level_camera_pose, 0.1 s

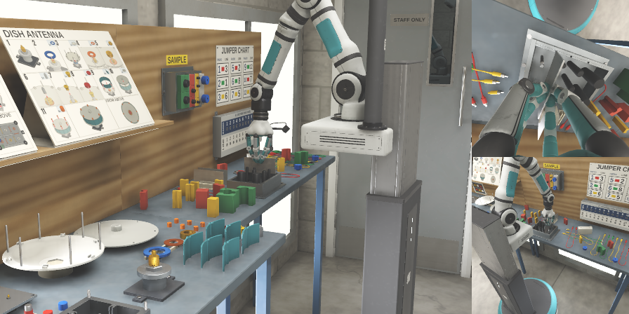R 91 430 2177, -2 100 -9, -86 -7 -51, 5, tips 0 -14 145, 7 -2 150, 5 8 147, -6 7 147, -11 -5 146. Base. Camera 540, 0 19 98, 100 0 0
R523608794498600491414493449005t500500500i500500500m500500500r500500500l500500500 B500500500

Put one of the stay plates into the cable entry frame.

R523608794498600490415494448000t500511494i478507486m488483487r512483486l516511489
